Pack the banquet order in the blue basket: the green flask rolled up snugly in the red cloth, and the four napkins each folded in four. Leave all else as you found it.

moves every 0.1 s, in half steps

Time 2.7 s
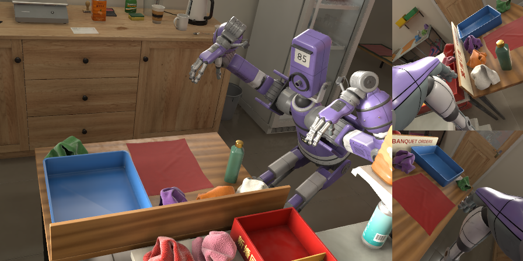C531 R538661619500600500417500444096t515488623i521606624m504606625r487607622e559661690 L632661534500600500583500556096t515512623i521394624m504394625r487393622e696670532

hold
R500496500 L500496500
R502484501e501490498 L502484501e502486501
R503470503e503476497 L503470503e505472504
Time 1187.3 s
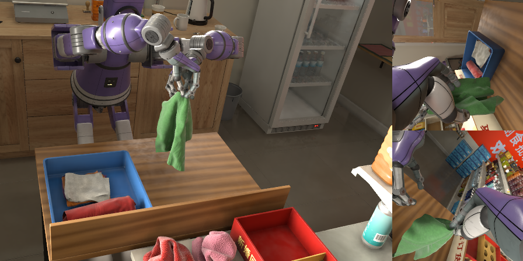C531 R514639536508598483593500538000t511543624i523550626m504551626r488547621e430620566 L515658567528565429593500538050t515485624i521421625m504421625r488421622e565642667

L510498506510486525500
L515498507515484532500i500505500m500505500r500505500
L515498507515484532500t500499500i500501500m500501500r500504500
L516498506516484533500t500494499i500504499m500502499
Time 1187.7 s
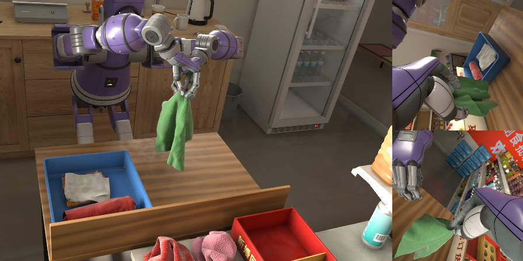C531 R514639536508598483593500538000t511543624i523550626m504551626r488547621e430620566 L517658569520577439586516549039t515480624i521426625m504426625r488427622e565643669

L516498506515484532500t500499500i500502500m500503500
L515496505515484532500t500498500i500502500m500501500
L515498505515484532500t501491498i500506499m500503499
L515498505515484532500t500498500i500502500m500501500
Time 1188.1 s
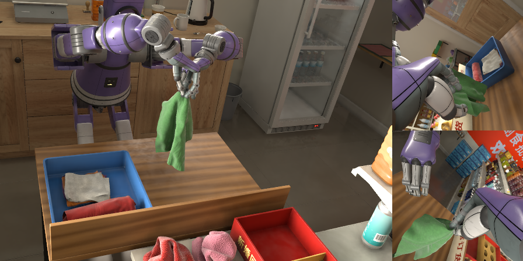C531 R514639536508598483593500538000t511543624i523550626m504551626r488547621e430620566 L520658570508586450575528560028t516473623i521432625m504429625r488428622e565645671

L516500503515484532500t500502500i500499500
L514498502516484533500
L516498500516484533500t500503501
L516498500515484532500
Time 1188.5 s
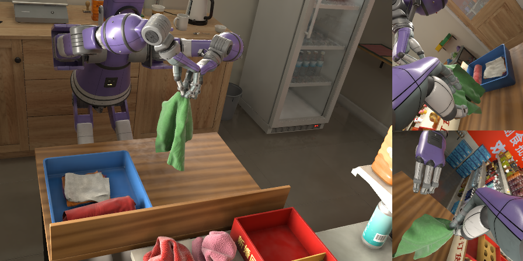C531 R514639536508598483593500538000t511543624i523550626m504551626r488547621e430620566 L523658571492591460559536572033t515477624i521429625m504429625r488428622e565646672

L517500502515484532500
L517498502515484532500
L517498499515484532500
L517498496515484532500
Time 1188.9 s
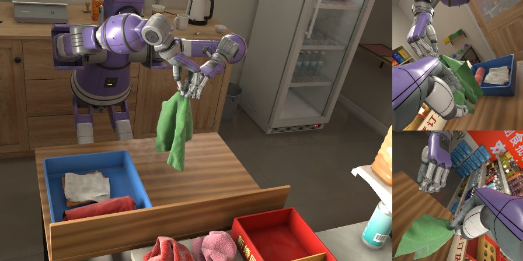C531 R514639536508598483593500538000t511543624i523550626m504551626r488547621e430620566 L525657571475592468542540582034t515478625i521429625m504429625r488428622e565647674

L517498496515484532500
L515498497515484532500
L514498496515484532500
L511498494515484532500e499498502
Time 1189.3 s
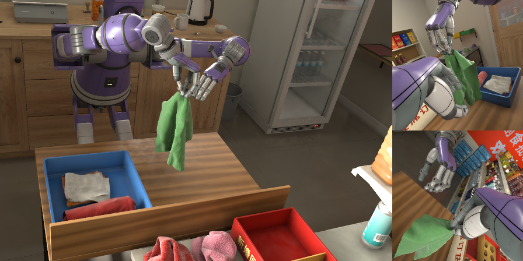C531 R514639536508598483593500538000t511543624i523550626m504551626r488547621e430620566 L528657571458587474523538590034t515478625i521429625m504429625r488428622e565648674

L507500492515484532500e499496502
L507498492515484532500
L508498491515484532500
L506498490515484532500
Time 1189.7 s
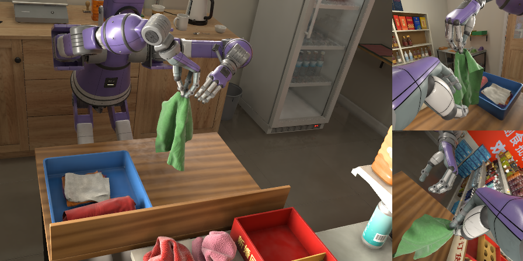C531 R514639536508598483593500538000t511543624i523550626m504551626r488547621e431620566 L529656569442578478505530595034t515478625i521429625m504429625r488428622e565647674

L508500488515484532500
L508498488515484532500
L508498488513484530500
L508498488515484532500
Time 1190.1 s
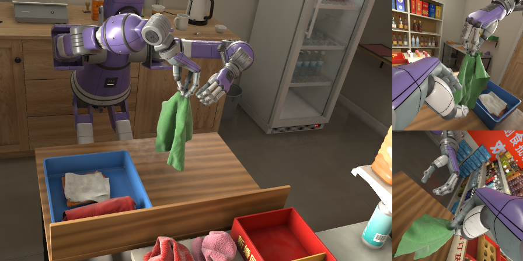C531 R514639536508598483593500538000t511543624i523550626m504551626r488547621e431620566 L529655567428566478488519597034t515478625i521429625m504429625r488428622e565648673

L508498488515484532500
L508498488515484532500
L506498487515484532500
L503498487515484532500
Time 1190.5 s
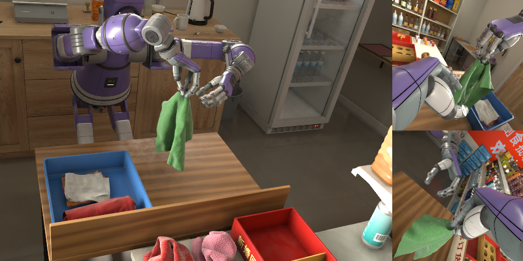C531 R514639536508598483593500538000t511543624i523550626m504551626r488547621e431620566 L531654564417550476474504596034t515478625i521429625m504429625r488428622e565648672

L502498486515484532500
L499500486515484532500
L495498485515484532500
L492496482516484533500
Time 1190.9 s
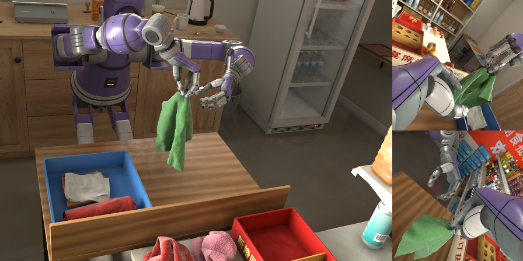C531 R514639536508598483593500538000t511543624i523550626m504551626r488547621e431620566 L530653561410533470464486592034t515478625i521429625m504429625r488428622e565649672

L490496481515484532500
L487496481515484532500
L487496481515484532500e498490493
L486496480515484532500
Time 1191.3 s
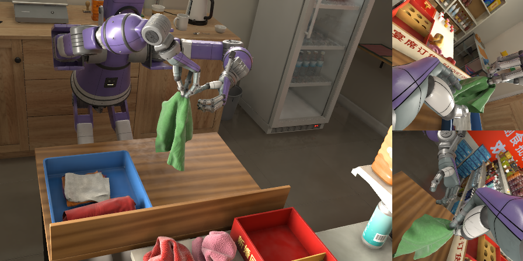C531 R514639536508598483593500538000t511543624i523550626m504551626r488547621e431620566 L527651556409516463459467585034t515478625i521429625m504429625r488428622e565648670

L486496480515484529500
L489498488510490519500
hold
L500500500
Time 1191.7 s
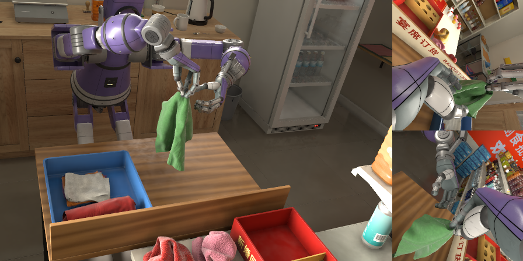C531 R514639536508598483593500538000t511543624i523550626m504551626r488547621e431620566 L526651554410508458459458581034t515478625i521429625m504429625r488428622e565647669

hold
L498502499
L490502496
L482504493
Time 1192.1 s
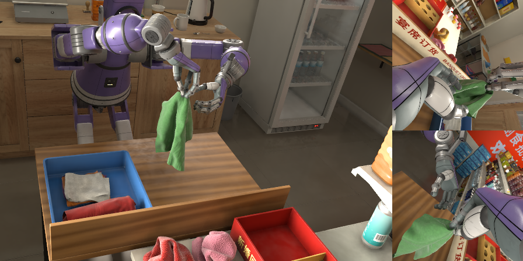C531 R514639536508598483593500538000t511543624i523550626m504551626r488547621e431620566 L524651554410508458459458581034t515478625i521429625m504429625r488428622e565647669

L478504492
L478504492
L480504493
L480504493
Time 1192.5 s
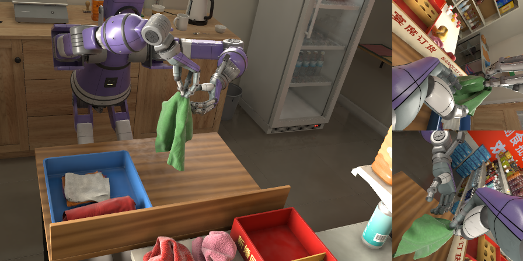C531 R514639536508598483593500538000t511543624i523550626m504551626r488547621e431620566 L520652552410508458459458581034t515478625i521429625m504429625r488428622e565646666

L482502493
L482500493
L484500494
L483500496
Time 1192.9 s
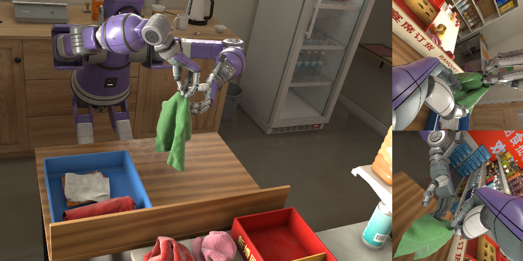C531 R514639536508598483593500538000t511543624i523550626m504551626r488547621e431620566 L516652551410508458459458581034t515478625i521429625m504429625r488428622e565645664

L484500494
L484500494
L485500495
L487500497
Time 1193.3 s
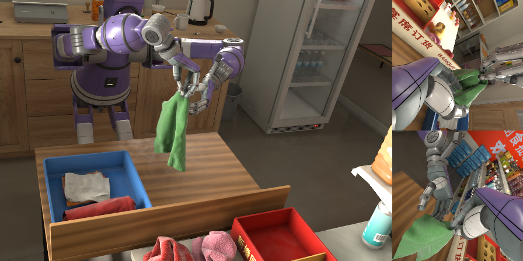C531 R514639536508598483593500538000t511543624i523550626m504551626r488547621e431620566 L513652550410508458459458581034t515478625i521429625m504429625r488428622e565644663

L487500497
L487498497
hold
hold
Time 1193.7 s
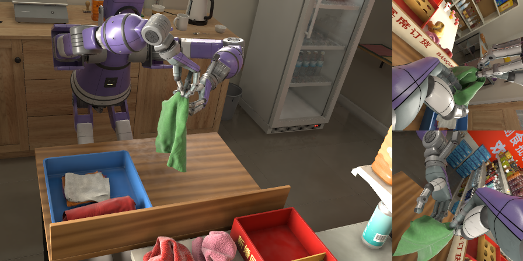C531 R514639536508598483593500538000t511543624i523550626m504551626r488547621e431620566 L511652549410508458459458581034t515478625i521429625m504429625r488428622e565643662

hold
hold
hold
hold
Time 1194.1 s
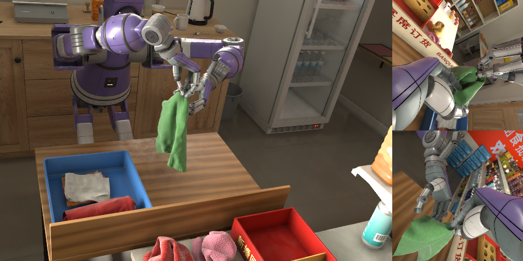C531 R514639536508598483593500538000t511543624i523550626m504551626r488547621e431620566 L511652549410508458459458581034t515478625i521429625m504429625r488428622e565643662

hold
hold
hold
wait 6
L495502496e498490496
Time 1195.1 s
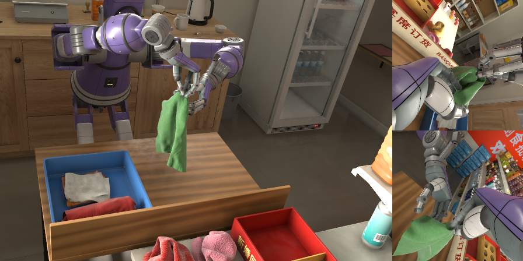C531 R514639536508598483593500538000t511543624i523550626m504551626r488547621e431620566 L511652549410508458459458581034t515478625i521429625m504429625r488428622e565643662

L491502495
L490502494
L490502494
hold
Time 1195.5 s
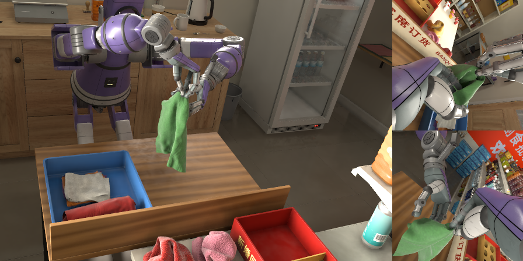C531 R514639536508598483593500538000t511543624i523550626m504551626r488547621e431620566 L509652548410508458459458581034t515478625i521429625m504429625r488428622e564641660

hold
hold
hold
hold
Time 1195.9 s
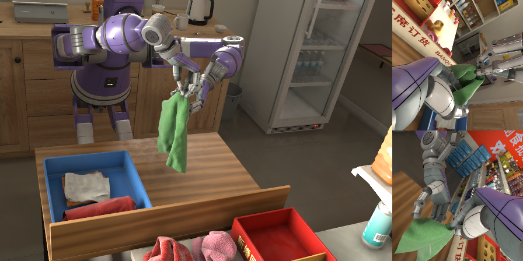C531 R514639536508598483593500538000t511543624i523550626m504551626r488547621e431620566 L509652548410508458459458581034t515478625i521429625m504429625r488428622e564641660

hold
hold
hold
hold
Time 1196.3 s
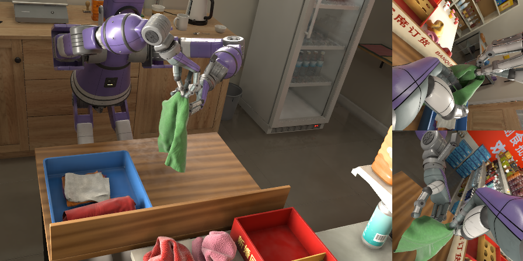C531 R514639536508598483593500538000t511543624i523550626m504551626r488547621e431620566 L509652548410508458459458581034t515478625i521429625m504429625r488428622e564641660

hold
hold
hold
hold
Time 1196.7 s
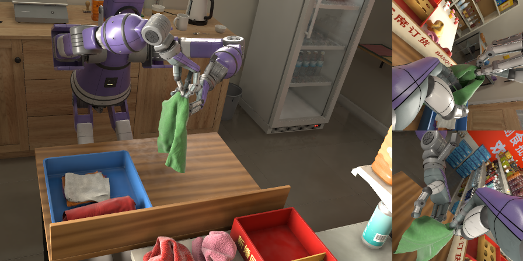C531 R514639536508598483593500538000t511543624i523550626m504551626r488547621e431620566 L509652548410508458459458581034t515478625i521429625m504429625r488428622e564641660

hold
hold
hold
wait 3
L501500498t500504500i500496500m500496500r500496500
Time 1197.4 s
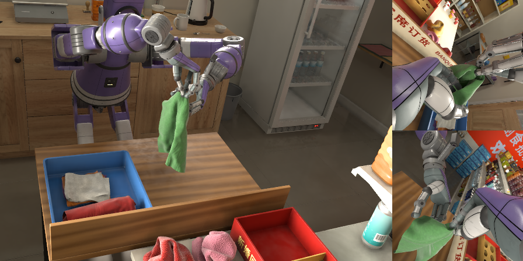C531 R514639536508598483593500538000t511543624i523550626m504551626r488547621e431620566 L509652548410508458459458581034t515478625i521429625m504429625r488428622e564641660

Lt500509500i500490500m500491500r500491500
L500502497t500510500i500490500m500490500r500490500
L500502497
hold
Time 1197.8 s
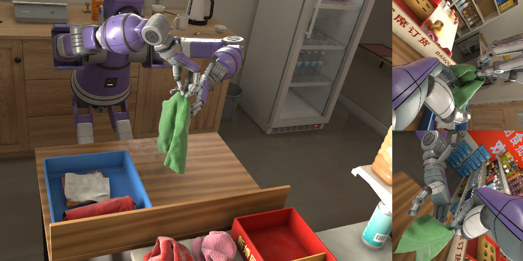C531 R514639536508598483593500538000t511543624i523550626m504551626r488547621e431620566 L509653547410508458459458581054t515488625i521419625m504418625r488418622e564641659

L501500498
hold
hold
hold
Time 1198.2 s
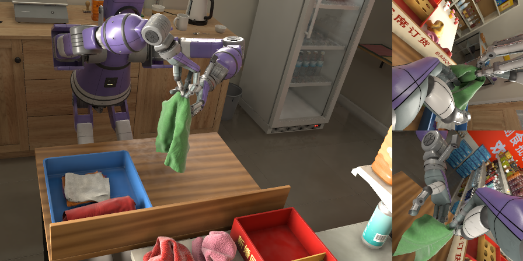C531 R514639536508598483593500538000t511543624i523550626m504551626r488547621e431620566 L509653547410508458459458581055t515488625i521418625m504418625r488418622e564641659

hold
hold
hold
hold
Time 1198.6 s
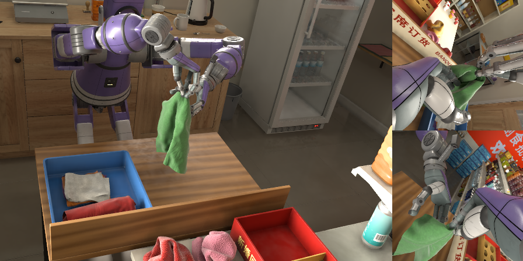C531 R514639536508598483593500538000t511543624i523550626m504551626r488547621e431620566 L509653547410508458459458581055t515488625i521418625m504418625r488418622e564641659

hold
hold
hold
hold
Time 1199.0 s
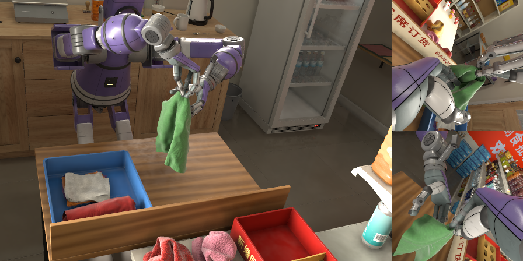C531 R514639536508598483593500538000t511543624i523550626m504551626r488547621e431620566 L509653547410508458459458581055t515488625i521418625m504418625r488418622e564641659

hold
hold
Lt500495500i500503500m500503500r500503500
L499500502t500489500i500509500m500509500r500509500
L497498503t500487500i500512500m500512500r500512500
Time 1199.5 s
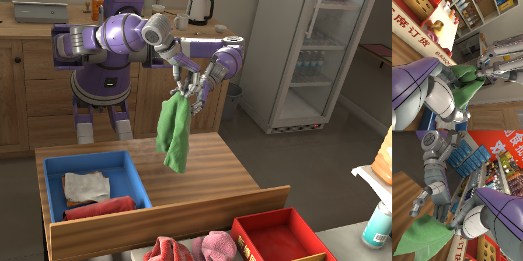C531 R514639536508598483593500538000t511543624i523550626m504551626r488547621e431620566 L509653547410508458459458581046t515483625i521422625m504422625r488421622e564641659

Lt500488500i500512500m500512500r500512500
L499498502t500489500i500511500m500512500r500512500
L500500503t500498499i500501500m500501500r500506500
L499498504t500491498i500505499m500503499r500506500
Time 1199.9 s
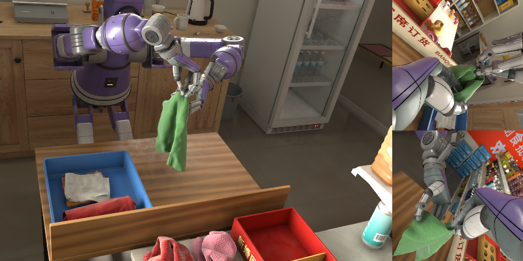C531 R514639536508598483593500538000t511543624i523550626m504551626r488547621e431620566 L509652548410508458459458581020t515470624i521435625m504435625r488436622e564641660

Lt500497500i500504500m500504500r500502500
L497498503t500496499i500503499m500503499r500503500
Lt501490497i500506499m500504499r500503500
L499500502t502483494i500510497m500506498r500504500
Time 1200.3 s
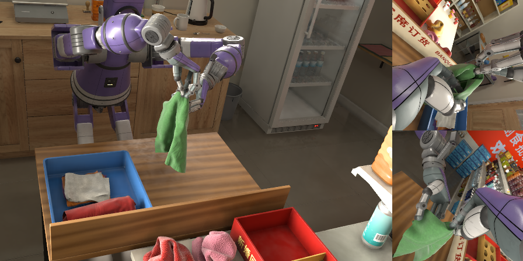C531 R514639536508598483593500538000t511543624i523550626m504551626r488547621e431620566 L509652548410508458459458581010t516464623i521439624m504438624r488439622e564641660

L499500502
L497498503m500504499r500503500
L499498504t500495499i499504499m500501500
Lt500499500i499502500m500500501r500502500
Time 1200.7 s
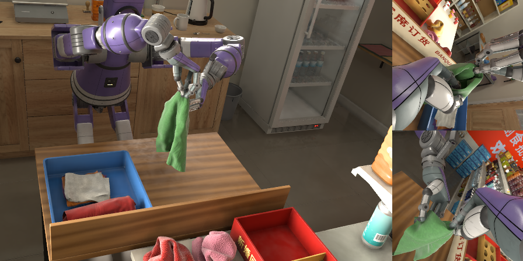C531 R514639536508598483593500538000t511543624i523550626m504551626r488547621e431620566 L508652549410508458459458581000t516456621i521443624m504444623r488443622e564641661

Lt499502501i500501500m500499501
L502500501t500503501r500502500
L506500502t500504502m500499501
L507500504t500504502i500499501
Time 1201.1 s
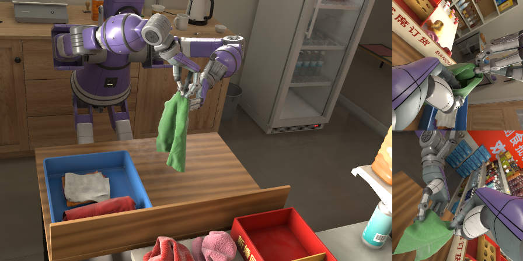C531 R514639536508598483593500538000t511543624i523550626m504551626r488547621e431620566 L509652549410508458459458581000t516458622i521443624m504443624r488445622e564641661

L510502504t499504502
L509502502r500501500
L509500502m500501500r500502500
hold
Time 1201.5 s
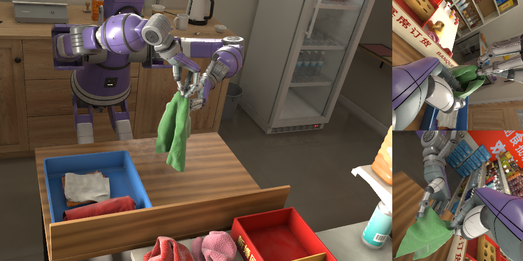C531 R514639536508598483593500538000t511543624i523550626m504551626r488547621e431620566 L511652550410508458459458581006t515463624i521442625m504442625r488446622e564642662

hold
hold
hold
hold
